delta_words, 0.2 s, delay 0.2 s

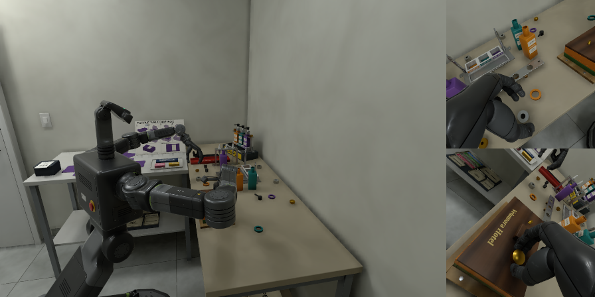R -23 626 1049, 0 100 0, -27 0 96, 21, tips 15 29 124, 24 65 125, 7 63 125, -10 42 57, -22 41 52. L -189 576 1450, -7 94 -34, -100 -7 1, 50, tips 15 -14 125, 24 -79 125, 6 -79 125, -10 -40 66, -21 -39 60. Base. Camera 719, 0 32 95, 100 0 0

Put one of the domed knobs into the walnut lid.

R down 5 cw 4 close 16t501510498i499494499m500496499r500501499l500501499 L close 1t500500500i500500500m500500500r500500499l500500500 B500500500
